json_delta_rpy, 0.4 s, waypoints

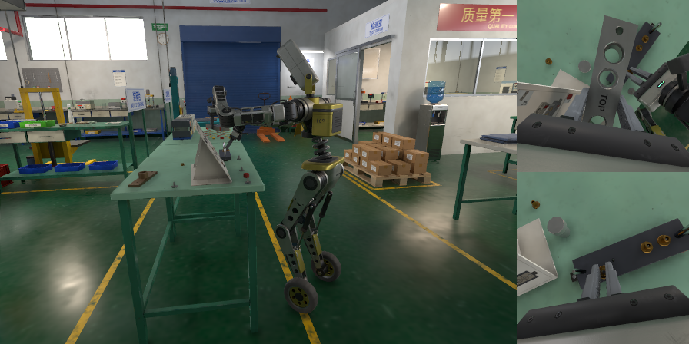R 557 118 73, 44 30 -84, 57 -82 0, 11. L 533 228 220, 23 -10 -97, -41 -91 0, 50. Base. Camera -716 1531 424, 57 -78 -26, -81 -58 -2

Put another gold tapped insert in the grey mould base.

{"right": {"position": {"x": 29.0, "y": -6.0, "z": -7.8}, "rotation": {"roll": 0.2, "pitch": -0.5, "yaw": 0.2}, "grip": 0.00}, "left": {"position": {"x": -1.7, "y": -0.1, "z": 6.4}, "rotation": {"roll": 0.0, "pitch": -0.2, "yaw": 0.0}, "grip": 0.35}, "base": {"forward": -0.3, "left": 0.0, "turn_left": 0.0}}
